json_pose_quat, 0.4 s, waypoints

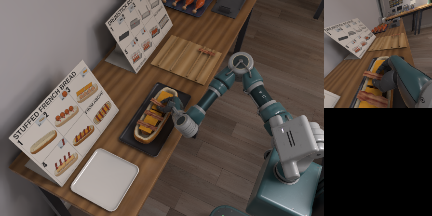R 589 -192 73, 81 -1 -58, -1 -100 0, 8, tips 16 31 124, 16 63 125, 7 45 63, -10 43 56, -22 41 51. Base. Camera 227 545 1212, 25 -52 -82, -88 -47 3
{"arm": {"position": [0.589, -0.192, 0.073], "rotation": [0.003, 0.889, -0.007, 0.457], "gripper": 0.008, "thumb": [0.016, 0.031, 0.124], "index": [0.016, 0.063, 0.125], "middle": [0.007, 0.045, 0.063], "ring": [-0.010, 0.043, 0.056], "little": [-0.022, 0.041, 0.051]}, "base": [0.000, 0.000, 0.000]}

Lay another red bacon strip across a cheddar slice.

{"arm": {"gripper": 0.014, "thumb": [0.015, 0.026, 0.124], "index": [0.016, 0.068, 0.125], "middle": [0.007, 0.045, 0.064], "ring": [-0.010, 0.042, 0.056]}}
